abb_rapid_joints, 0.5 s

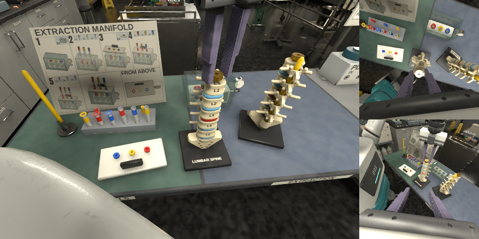R joints 150 73 -107 122 -37 71 -20, 324 -144 344, 19 69 -70, 97 -26 1, 65. L joints 146 22 -124 90 -40 87 111, 428 121 273, 0 0 -100, 88 -48 0, 36. Torso joints 372. Base. Head 30 46. Camera 140 40 441, 60 35 -72, 50 -87 0
T_ROB_R: MoveAbsJ [150.0,73.1,-106.5,122.0,-37.2,71.4,-19.5], vmax, fine, tool0;
T_ROB_R: g_MoveTo 65.4;
T_ROB_L: MoveAbsJ [145.7,22.1,-124.3,89.6,-39.9,86.9,111.0], vmax, fine, tool0;
T_ROB_L: g_MoveTo 35.8;
Set_torso [371.7];
Set_base [0.0,0.0,0.0];
Set_head [30.0,46.2];

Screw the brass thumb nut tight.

T_ROB_L: MoveAbsJ [147.3,21.1,-126.7,89.6,-38.0,85.7,136.6], vmax, fine, tool0;
T_ROB_L: g_MoveTo 0.0;
Set_base [0.0,-0.1,0.0];
